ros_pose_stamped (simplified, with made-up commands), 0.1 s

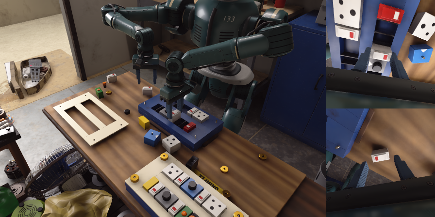R 327 -199 83, 1 0 -100, 58 -82 0, 59. L 444 28 83, 1 1 -100, 98 -20 1, 44. Base. Camera 1070 424 672, -64 -46 -61, -58 81 0
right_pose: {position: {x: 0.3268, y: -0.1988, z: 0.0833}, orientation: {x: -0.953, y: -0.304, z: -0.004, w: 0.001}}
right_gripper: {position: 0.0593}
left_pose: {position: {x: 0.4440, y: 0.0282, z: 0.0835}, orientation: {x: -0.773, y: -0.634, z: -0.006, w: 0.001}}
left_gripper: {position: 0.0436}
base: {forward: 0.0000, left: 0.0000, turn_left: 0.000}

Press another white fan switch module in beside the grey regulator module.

right_pose: {position: {x: 0.3267, y: -0.1988, z: 0.0833}, orientation: {x: -0.953, y: -0.304, z: -0.004, w: 0.001}}
left_pose: {position: {x: 0.4440, y: 0.0282, z: 0.0805}, orientation: {x: -0.773, y: -0.634, z: -0.006, w: 0.001}}
left_gripper: {position: 0.0337}
